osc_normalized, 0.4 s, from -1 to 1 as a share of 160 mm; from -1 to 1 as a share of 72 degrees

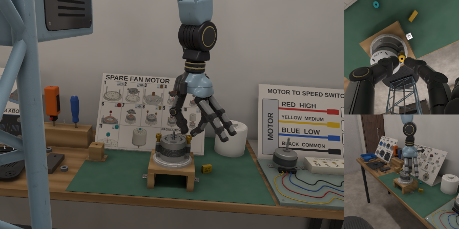R 566 -279 960, -1 0 -100, -46 -89 1, 8, tips 0 -17 176, 30 125 157, 0 15 178, -30 125 157. Base. Camera -286 -278 1285, 95 6 -32, 9 -99 6

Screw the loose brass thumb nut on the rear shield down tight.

[-0.011, -0.006, -0.090, 0.000, 0.001, -0.153, 1.00, 0.000, 0.023, -0.011, 0.000, -0.026, 0.023, 0.000, -0.042, -0.015, 0.000, -0.006, 0.006, 0.000, 0.000, 0.000]
